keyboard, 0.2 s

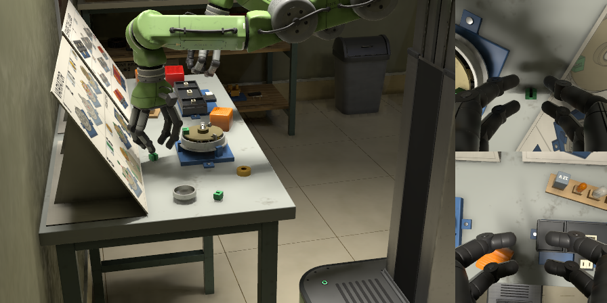R -84 478 1593, -33 94 -9, -26 1 96, 30, tips 18 -23 131, 18 23 131, -18 23 131, -18 -23 131. L -168 555 1311, 1 100 -2, -81 0 -58, 28, tips 18 22 147, 18 -22 147, -18 -22 147, -18 22 147. Base. Camera 605, 0 40 91, 100 1 0

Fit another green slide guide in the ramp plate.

R> x1 L> f1
